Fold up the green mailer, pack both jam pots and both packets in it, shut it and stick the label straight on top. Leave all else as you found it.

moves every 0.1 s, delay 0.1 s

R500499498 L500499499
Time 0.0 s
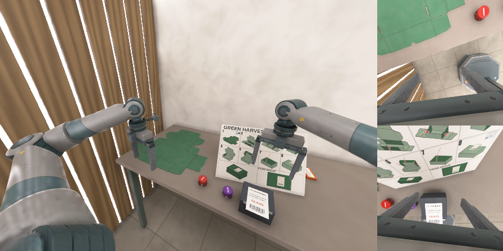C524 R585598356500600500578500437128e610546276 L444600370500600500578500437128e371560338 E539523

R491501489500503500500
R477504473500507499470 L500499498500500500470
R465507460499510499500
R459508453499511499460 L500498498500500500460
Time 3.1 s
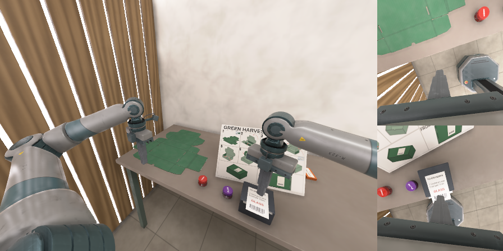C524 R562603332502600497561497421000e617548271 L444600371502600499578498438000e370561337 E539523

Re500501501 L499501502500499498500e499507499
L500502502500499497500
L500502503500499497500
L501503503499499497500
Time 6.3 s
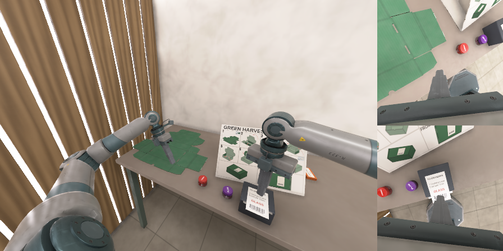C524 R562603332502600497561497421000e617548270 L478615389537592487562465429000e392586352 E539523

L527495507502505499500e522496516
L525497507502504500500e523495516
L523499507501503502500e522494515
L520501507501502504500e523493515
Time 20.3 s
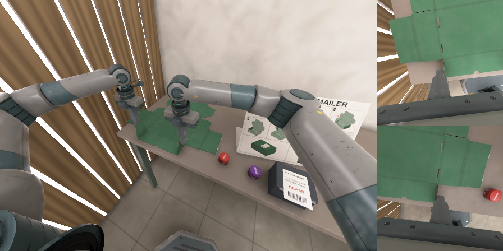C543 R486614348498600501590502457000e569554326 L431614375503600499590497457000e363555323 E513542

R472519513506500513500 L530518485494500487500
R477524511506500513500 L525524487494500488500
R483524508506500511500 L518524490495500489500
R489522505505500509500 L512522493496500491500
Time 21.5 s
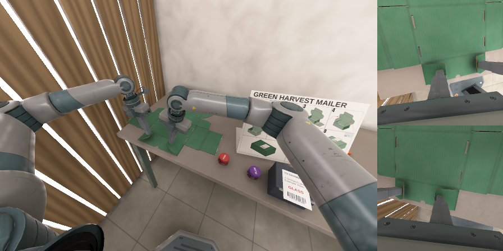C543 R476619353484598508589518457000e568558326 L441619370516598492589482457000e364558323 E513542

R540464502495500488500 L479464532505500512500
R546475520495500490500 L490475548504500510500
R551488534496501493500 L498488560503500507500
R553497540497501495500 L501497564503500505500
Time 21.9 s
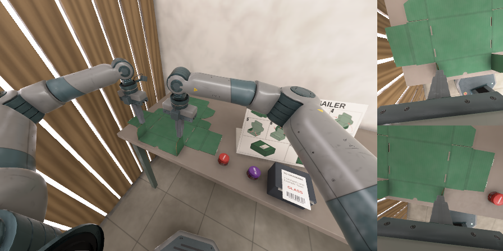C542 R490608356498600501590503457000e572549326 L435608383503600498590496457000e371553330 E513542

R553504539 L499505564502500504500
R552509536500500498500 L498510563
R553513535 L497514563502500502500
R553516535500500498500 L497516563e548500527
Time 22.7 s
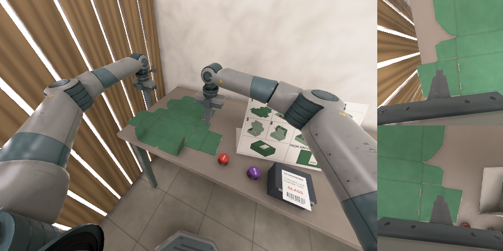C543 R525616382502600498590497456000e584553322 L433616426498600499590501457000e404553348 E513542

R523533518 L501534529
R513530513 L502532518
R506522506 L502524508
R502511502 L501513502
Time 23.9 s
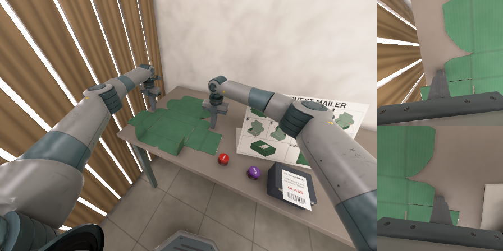C543 R531631389503600499590497456000e582560323 L434631436497600502590504457000e417560351 E513542

hold
R498496501 L504497496
R499492500 L503492497
R498485500 L504485497
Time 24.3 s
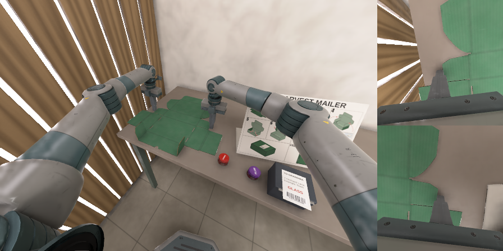C543 R530631390504600498590496456000e580560323 L436631436497600502590504457000e417560351 E513542

R496479500 L505479496
R493475501 L508475494
R491474502 L510474493
R490477503 L511477493
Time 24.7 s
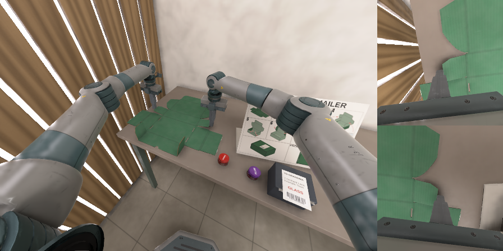C543 R529624390504600498590496456000e578556324 L437624435496600502590504457000e415557351 E513542

R491484502 L510484494
R499496499 L502497498
R508509495 L493510502
R513524493 L488523504
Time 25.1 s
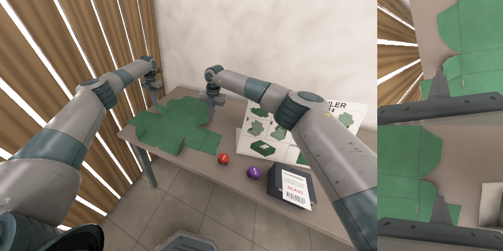C543 R527620391504600499590496456000e578554324 L439620434497600502590504457000e416556351 E513542

R514530493 L488529504
R509523494 L493522502
R505511496 L497512499
hold
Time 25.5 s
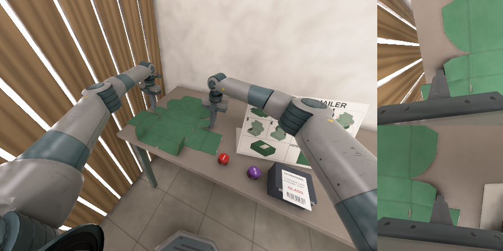C543 R531629389503600499590497456000e582559322 L435629436497600501590503457000e418560351 E513542

hold
hold
R499501500 L503500497
R497502501 L505501496
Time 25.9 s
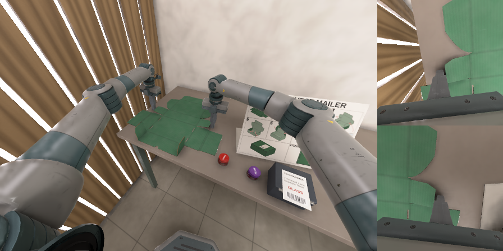C543 R531629389503600499590497456000e582559323 L435630436497600502590503457000e417560351 E513542

R495502501 L506501495
R495500501 L505500495
R496495501 L505494495
R496488501 L506488495e505492502
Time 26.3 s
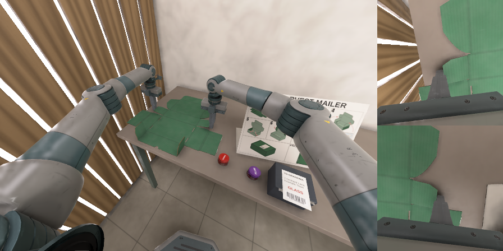C543 R530630390503600499590496456000e580560323 L436630435497600502590504457000e416560351 E513542

R493481502 L509480494
R489476504 L513476492
R482473507 L519473490
R476473510 L524473487
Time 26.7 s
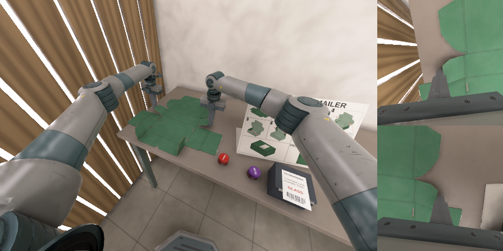C543 R528624391503600498590496456000e576555324 L438624434496600502590504457000e415556351 E513542

R469475513 L531475484
R464479516 L536480481499501499500
R462487517502500504500 L539487481497501495500
R463493516505500509500 L538492481495500491500
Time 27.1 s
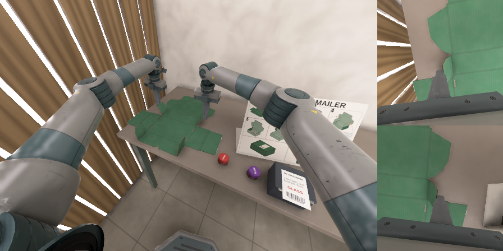C543 R517616396503600498590496456000e560551326 L449616429497600502590503457000e414553351 E513542

R466502515507500512500 L536501481494500489500
R469510514507500513500 L535509482494500488500
R472518512506500513500 L530519484494500487500e505517501
R476523510506500512500 L524523487494500487500
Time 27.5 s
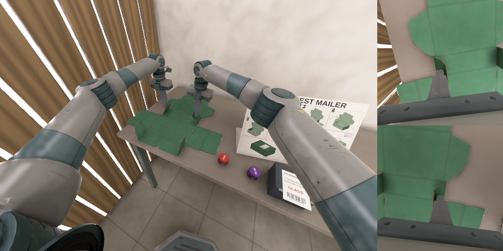C543 R505618402490599505589511457000e557555326 L461617423510599495590489457000e415557351 E513542

R483524507506500511500 L517525490495500489500
R489523504505500509500 L513522492496500491500
R494518502503500506500 L508518494
R497511500502500504500 L505511496499500497500
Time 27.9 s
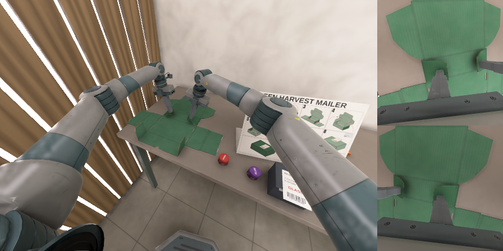C543 R499626405478597511587525458000e561562326 L467626420523597489587475458000e415563350 E513542

R498499499500500500500 L502499497500500500500
R500487498499500497500 L501486498501500503500
R505472496497500493500 L496472500503500507500
R511462493495500490500 L490462503505500510500
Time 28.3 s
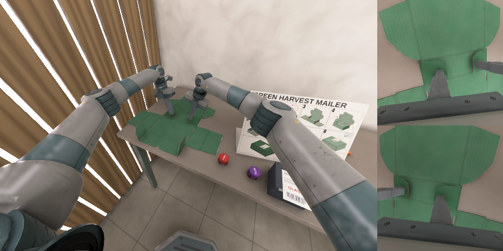C543 R498625405478597511587524458000e559560326 L468625420522597489587475458000e415562350 E513542

R522455489494500488500 L480456508506500512500
R528455482494500487500 L471455510506500513500
R530463468495500488500 L459463502506500512500e486474497
R527474453495500489500 L449473491506500511500e465481491
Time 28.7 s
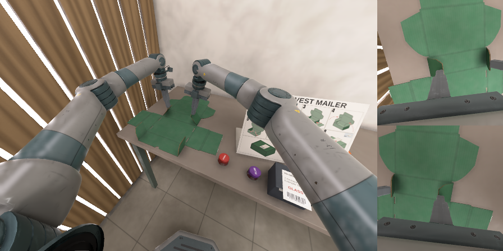C543 R505611401492600504590509457000e558548326 L460611423508600496590491457000e413552350 E513542

R527487444495500491500 L442486484504500509500
R528495441496500493500 L439494485503500507500
R532505443 L439505489
R535513447 L441512493
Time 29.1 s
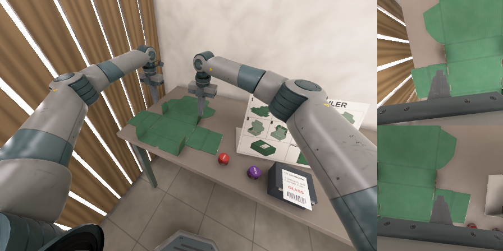C543 R515606383503600500590498457000e578546324 L440606419498600501590503457000e396549345 E513542

R537518450 L442517496
R537521452 L442519498e473509486
R536522452e549521481 L442521499e476507487
R535525454 L444523499
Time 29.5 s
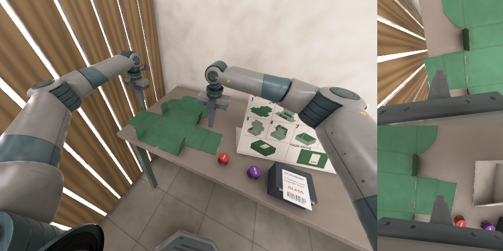C543 R527612366503600500590497457000e598551318 L419613418497600501590503457000e385553339 E513542

R531531459 L452529498
R525536467 L461533498
R515535478 L476533498
R507528488 L489527498
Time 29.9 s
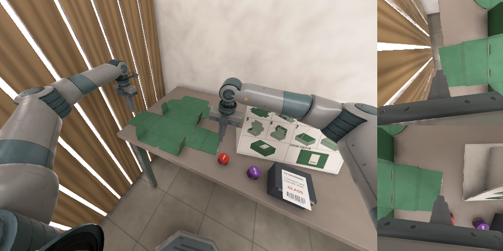C543 R537623353503600499590497457000e610559311 L402623418497600501590503457000e379558336 E513542

R502517495 L497516499
hold
hold
L501498498
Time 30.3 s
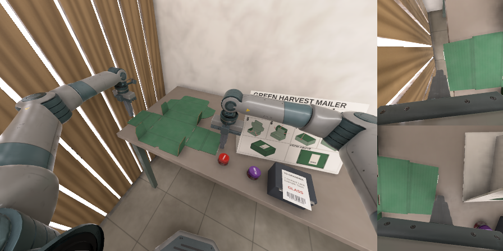C543 R538629352503600499590497457000e611562311 L401630418497600501590503457000e379560335 E513542

hold
R501500500 L501499498
R504503504500499500500 L504502498500499500500
R506506509500498500500 L508505498500498500500
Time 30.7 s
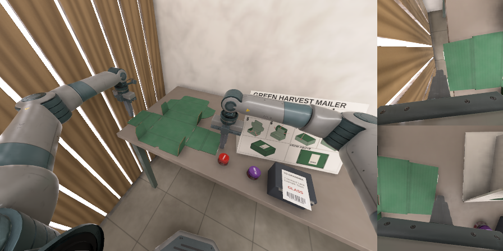C543 R539629352503600499590497457000e611562311 L401630418497600501590503457000e378560335 E513542

R503506509 L511504497
R498503506 L511502496
R495500503 L508499496
R496500502
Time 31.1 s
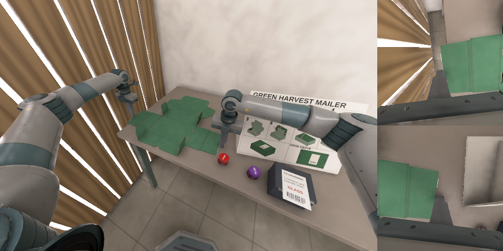C543 R539631355503600498591496458000e609563312 L404631417497600501591503458000e379561335 E513542

R497497501 L502495498
R497492501 L503491498
R497486500 L504485497
R495480500 L506480496
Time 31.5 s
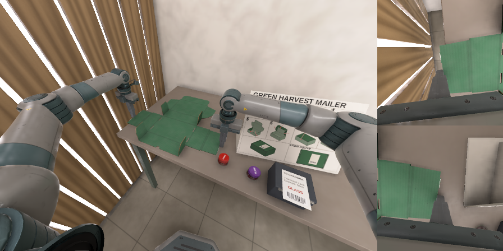C543 R539630355504600498591496458000e609562312 L404630417496600501591504459000e378560335 E513542

R493476501 L509476495
R490474503 L512474494
R487475505 L514476493
R487480505 L514480494e503489502
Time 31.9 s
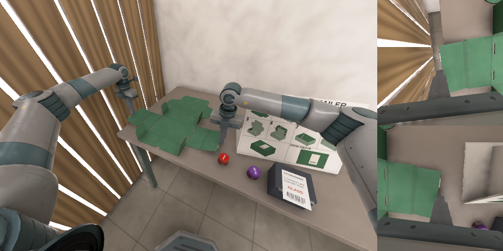C543 R537622356504600498591495458000e607557313 L406622416496600502591504458000e378557335 E513542

R496495501e492496504 L505495498e503496502
R508512495e509506495 L493512504
R514527492e515516491 L487527506
R514533492e514521491 L488532505
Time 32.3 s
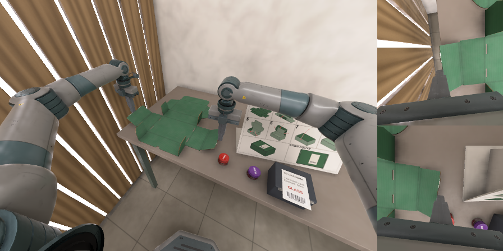C543 R537621356504600498591496458000e608558313 L406622417496600501591504458000e379557336 E513542

R509523495e508516494 L493523502
R505512497 L497511500
R500504499 L501504499501500500500
R498504500 L503503498
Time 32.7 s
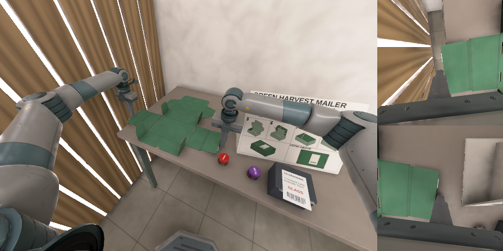C543 R540630355503600499591496458000e610562311 L403630417497600501591503458000e379560335 E513542

R496503501 L504502497
R496501501 L505500497
R496494500 L504493497
R496487500 L505486497
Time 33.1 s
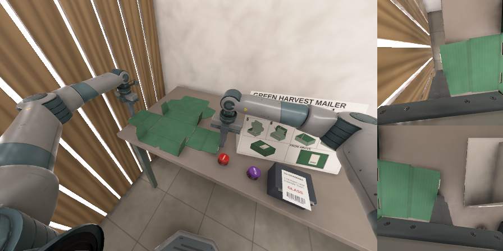C543 R539631355503600498591496458000e609562312 L404631417497600501591504458000e378561335 E513542

R494480501 L507479496
R492476503 L510475495
R488473505 L514474493
R484473507 L518474491
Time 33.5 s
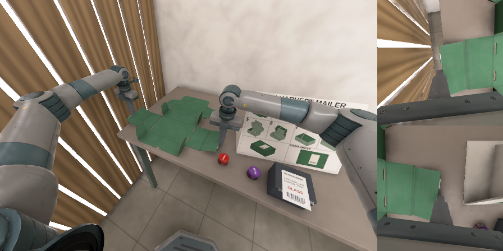C543 R537625356504600498591496458000e607558313 L406624416497600502591504458000e378558335 E513542

R480476508 L522476490
R478480509501500502500 L524480489499500498500
R476486510504500508500 L526486488496500493500
R475491511507500514500 L527490487493500486500
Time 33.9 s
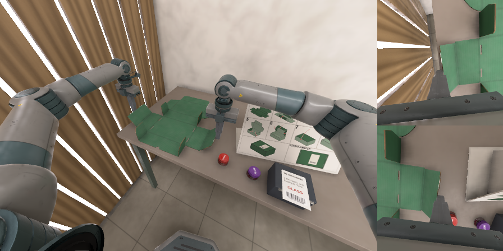C543 R530617359503600498591497458000e601555316 L412617413497600501591503458000e378555335 E513542

R475496510509500519500 L527495487491500481500
R478501509509500520500 L524501488491500480500e503508501
R486516506508500516500 L516516492493500484500
R494530502505500511500 L507530496496500489500
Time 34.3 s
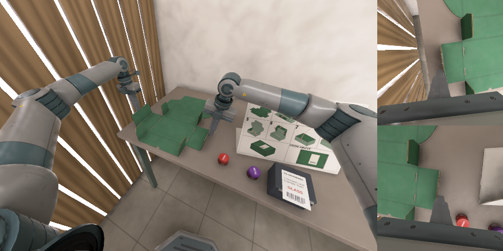C543 R522616363482598508589520459000e607561313 L421616410518598491589480459000e379558335 E513542

R500536499502500504500 L501536499498500496500
R503532498499500499500 L499532500501500502500
R503523498496500491500 L498523501505500509500
R503516497494500486500 L498514500507500514500
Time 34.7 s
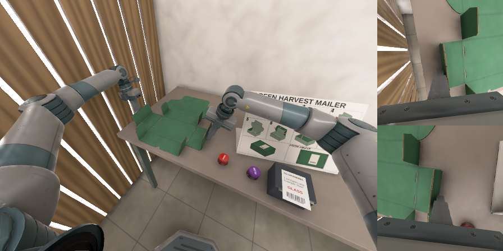C543 R522627363478597510588524459000e608568312 L421627410522597490588476459000e379563335 E513542

R502507497495500488500 L498506500506500512500
R502502498497500493500
R502499499
hold
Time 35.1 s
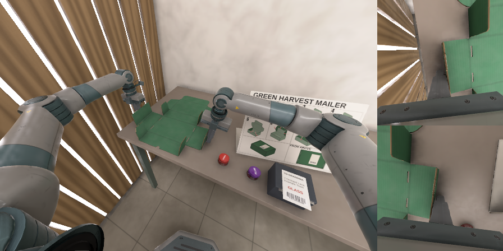C543 R523630362490599504590511458000e602566315 L420630410510599495590489459000e378563335 E513542

hold
hold
hold
R501502498497500493500 L500502499504500507500
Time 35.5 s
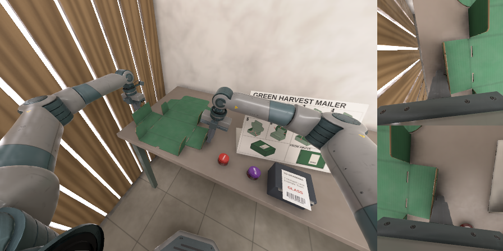C543 R523630362490599504590510458000e602566315 L420630410510599495590489458000e378563335 E513542

R502505498494500487500 L500504499506500513500
R498504500495500487500 L502504498506500513500
R495502502 L505502497
R495500502 L506500496e503497502
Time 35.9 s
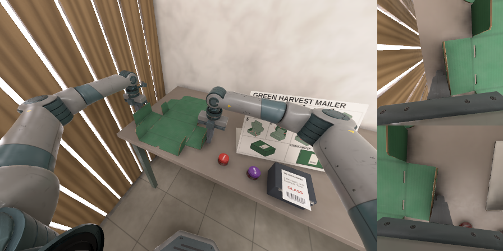C543 R523631362502600499591498458000e593563319 L420631410498600501591502458000e379562335 E513542

R496500501500500500500 L507500496
R498496500 L505496497
R498491500 L504491498
R498484500 L503484498
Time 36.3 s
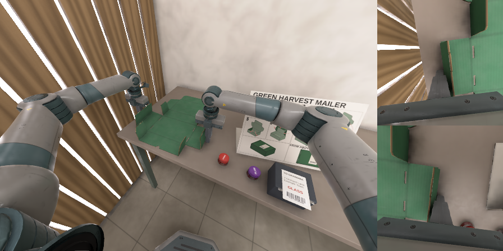C543 R522630363503600499591496458000e592562320 L421631409497600502591504458000e379560335 E513542

R496479500 L505478497
R494474502 L507473496
R491471503 L510471494
R488472505 L513472493
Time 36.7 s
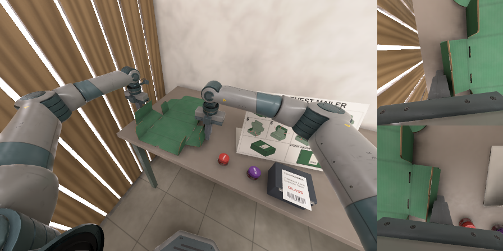C543 R520624364503600499591497458000e590558320 L423624408497600502591504458000e379557335 E513542

R488477504 L513477493
R499494500 L502494498
R512513493 L489513504
R518530491 L483530507
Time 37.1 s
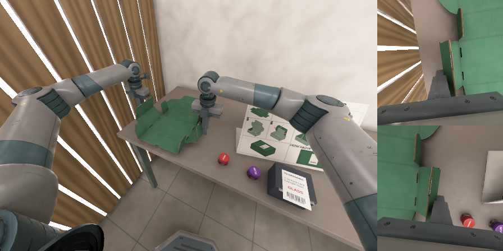C543 R518618365503600499591496458000e589556321 L425618407497600502591504458000e379556336 E513542

R517536492 L485536506
R511527494 L490527503
R505514496 L495514501
R500504499 L501504499
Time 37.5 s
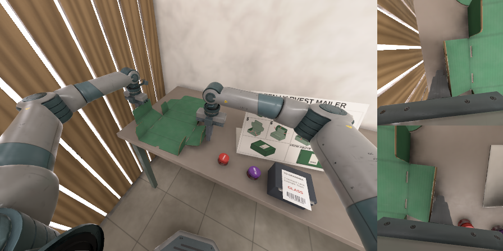C543 R523629362503600499591497458000e594562319 L420629410497600501591503458000e379561335 E513542

R496502500 L505501497
R495502501 L506501496
R495500502 L506499497e504497503
R496494502 L505494497
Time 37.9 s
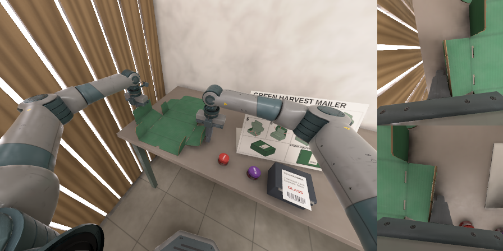C543 R522630363503600499591497458000e592562320 L421630409497600501591503458000e379561335 E513542

R496487501 L506486496
R492479503 L509479495
R488474504 L513473493
R483470507 L518470491
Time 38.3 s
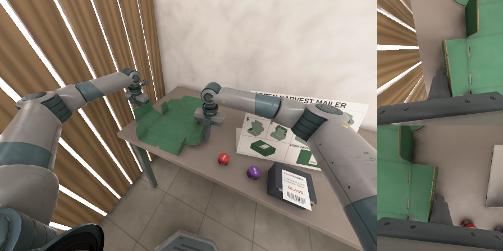C543 R520626364503600499591497458000e589559321 L423626408497600502591503458000e379558335 E513542

R479471508 L523471489
R475474511 L527474487
R473479512 L529478486
R473484511 L528483486499500499500
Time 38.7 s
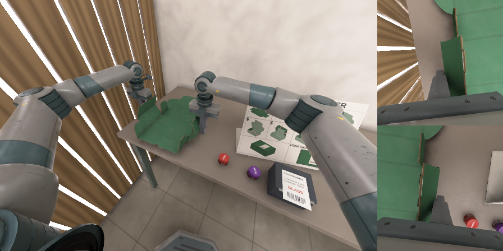C543 R512616367503600498591496458000e580554324 L431616405497600502591504458000e381555337 E513542

R477488509502500502500 L524488488499500498500
R495493501504500507500 L506493496497500493500
R515497493506500512500 L488496505495500488500
R530501486507500516500 L472500512493500485500
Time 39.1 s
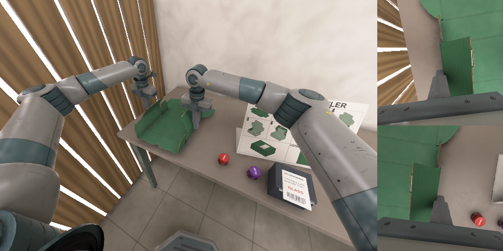C543 R506613370499600501591501458000e582553323 L437613402502600500591498458000e381555337 E513542

R536503483507500517500 L466502515492500484500e495506497
R543498479505500512500 L458497518495500488500e498501499
R547491477 L452490517498500494500e499494500
R536489482 L454484498502500500500
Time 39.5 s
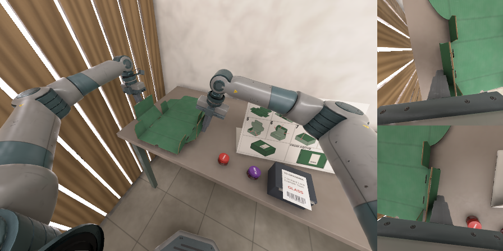C543 R519613364482598509589520459000e606558313 L424613408519598491589479459000e378555335 E513542

L460483474505499504500
L466482457507499505500
L470483453507499505500
L481488466
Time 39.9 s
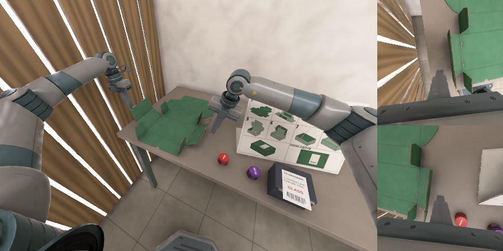C543 R526611361481598509589521459000e610558311 L410607400515599497590485459000e363553323 E513542

L492494482
R502500499
hold
hold
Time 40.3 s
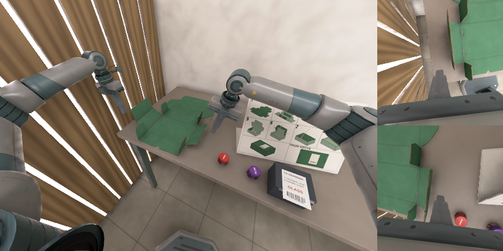C543 R526611361481598509589520459000e610558311 L406605394513599500590488459000e360553319 E513542

hold
hold
L500498499
L500498499
